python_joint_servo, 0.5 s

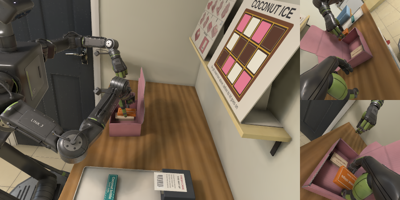R joints 66 27 -58 99 75 -73 -25, 491 -8 130, 19 -1 -98, 11 99 1, 47, tips 15 15 124, 23 77 125, 7 77 125, -10 43 56, -22 42 51. L joints 77 73 -72 105 108 -63 -54, 461 292 145, 20 5 -98, -23 97 0, 45, tips 15 -17 124, 23 -77 126, 7 -77 125, -10 -40 66, -21 -39 59. Torso joints 410. Base. Camera 445 -849 706, 16 84 -51, 99 -13 10
right.servo_j([1.150, 0.464, -1.011, 1.723, 1.314, -1.282, -0.439])
right.gripper.move(0.047)
right.move_thumb(0.015, 0.015, 0.124)
right.move_index(0.023, 0.077, 0.125)
right.move_middle(0.007, 0.077, 0.125)
right.move_ring(-0.010, 0.043, 0.056)
right.move_little(-0.022, 0.042, 0.051)
left.servo_j([1.337, 1.278, -1.248, 1.825, 1.893, -1.102, -0.941])
left.gripper.move(0.045)
left.move_thumb(0.015, -0.017, 0.124)
left.move_index(0.023, -0.077, 0.126)
left.move_middle(0.007, -0.077, 0.125)
left.move_ring(-0.010, -0.040, 0.066)
left.move_little(-0.021, -0.039, 0.059)
torso.move(0.410)
base.move(0.000, 0.000, 0.000)

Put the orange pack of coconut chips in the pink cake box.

right.servo_j([1.166, 0.381, -1.029, 1.630, 1.347, -1.278, -0.558])
right.gripper.move(0.032)
right.move_thumb(0.015, 0.027, 0.123)
right.move_index(0.023, 0.071, 0.125)
right.move_middle(0.006, 0.071, 0.124)
right.move_ring(-0.010, 0.042, 0.056)
right.move_little(-0.021, 0.041, 0.051)
left.servo_j([1.337, 1.278, -1.248, 1.826, 1.893, -1.101, -0.940])
